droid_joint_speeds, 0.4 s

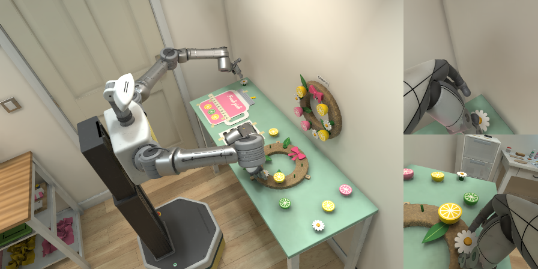R joints 89 51 -106 111 -113 96 9, 538 -275 58, 38 -7 -92, -19 -98 -1, 27, tips 14 20 134, 16 77 135, 7 48 67, -11 47 60. L joints 76 61 -88 60 -124 56 -60, 815 481 90, 46 -11 -88, -24 -97 0, 21, tips 15 -24 122, 17 -77 123, 7 -47 80, -11 -43 71. Torso joints 671. Base. Camera 155 -1113 1301, 13 71 -70, 90 -37 -21

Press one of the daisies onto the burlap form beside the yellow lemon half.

[0.01, 0.01, 0.01, 0.01, 0.01, 0.01, -0.01, 0.73, -0.002, -0.047, 0.009, -0.005, 0.045, 0.010, 0.000, 0.000, 0.000, 0.000, 0.000, 0.000, 0.00, 0.00, 0.00, 0.00, 0.00, 0.00, 0.00, 0.80, 0.000, 0.000, 0.000, 0.000, 0.000, 0.000, 0.000, 0.000, 0.000, 0.000, 0.000, 0.000, 0.000, 0.000, 0.000, 0.000]
